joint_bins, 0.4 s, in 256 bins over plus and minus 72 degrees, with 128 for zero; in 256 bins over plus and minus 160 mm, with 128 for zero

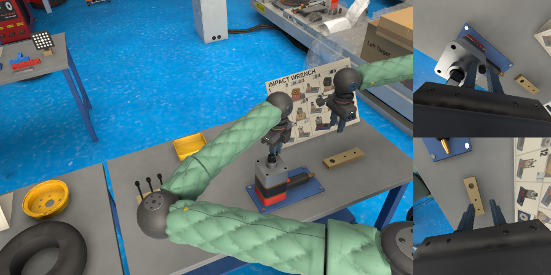R joints 84 54 -87 127 -94 90 -7, 611 -196 171, 0 0 -100, 98 -19 0, 34. L joints 82 42 -82 122 86 -95 94, 627 94 189, -1 0 -100, 25 -97 0, 22. Torso joints 666. Camera 3 675 1035, 66 -33 -67, -52 -85 -9

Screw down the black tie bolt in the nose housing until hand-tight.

128 128 128 128 128 128 128 78 127 128 130 128 127 127 210 43 127
